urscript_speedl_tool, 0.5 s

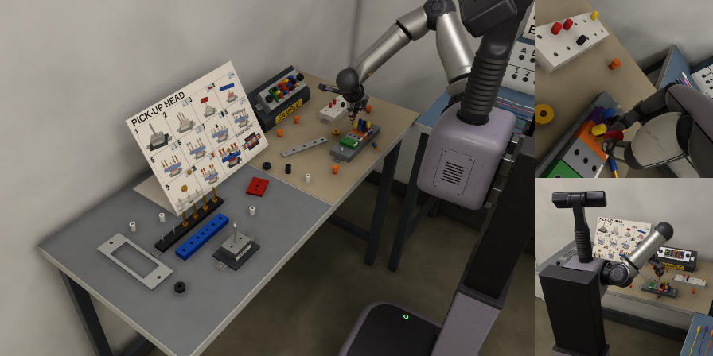R 279 876 1327, -1 100 1, 60 0 80, 2, tips 13 29 104, 13 49 105, 6 37 54, -9 35 48. Base. Camera 1833, 0 65 76, 100 0 0

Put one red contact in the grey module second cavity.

speedl(in_tool([-0.010, -0.005, 0.044, 0.00, 0.00, 0.00]), a=5)
rq_move(255)
set_thumb([0.000, 0.000, 0.000])
set_index([0.000, 0.000, 0.000])
set_middle([0.000, 0.000, 0.000])
set_ring([0.000, 0.000, 0.000])
set_base([0.000, 0.000, 0.000])
